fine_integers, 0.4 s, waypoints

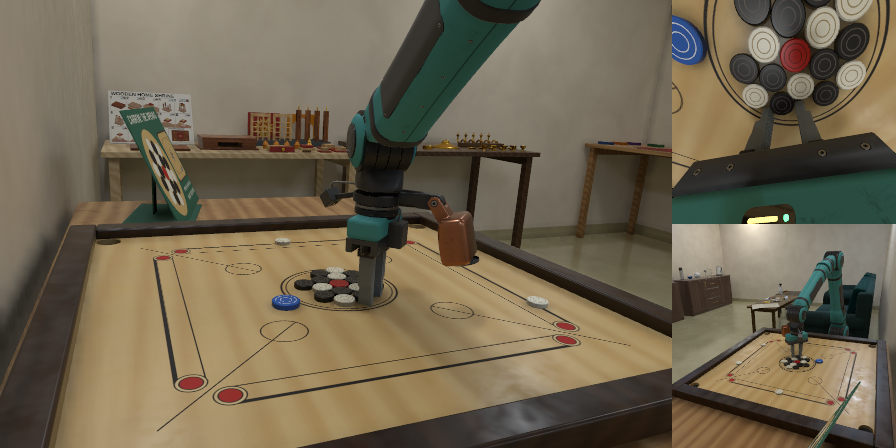R 765 -89 14, 0 0 -100, 73 -69 0, 32. Base. Camera 107 215 289, 91 -34 -23, -33 -94 5
76510,-8886,1412,-28815,-12454,-15,3183,0,0,0

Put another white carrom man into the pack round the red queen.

76131,-9222,2022,-28782,-12510,-8,4514,-23,-1,0
